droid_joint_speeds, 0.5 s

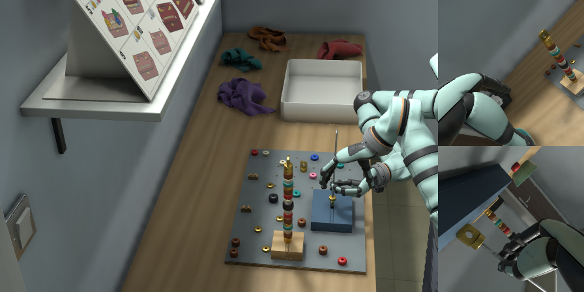R joints 86 47 -88 139 -2 -92 37, 497 4 113, 100 -3 0, 3 100 5, 1, tips 11 32 104, 19 44 105, 5 46 105. L joints 105 96 -34 114 141 -126 92, 473 302 339, 0 0 -100, -100 0 0, 81, tips 13 10 103, 18 -89 104, 3 -90 105. Torso joints 99. Base. Camera 516 1463 1176, 17 -83 -54, -98 -17 -5

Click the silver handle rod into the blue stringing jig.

[0.03, 0.00, 0.03, 0.03, 0.10, -0.02, -0.05, 1.00, -0.003, 0.000, 0.000, 0.000, 0.000, 0.000, 0.000, -0.003, -0.001, 0.00, 0.00, 0.00, 0.00, 0.00, 0.00, 0.00, 0.00, 0.000, 0.000, 0.000, 0.000, 0.000, 0.000, 0.000, 0.000, 0.000, 0.000, 0.000, 0.000, 0.000]
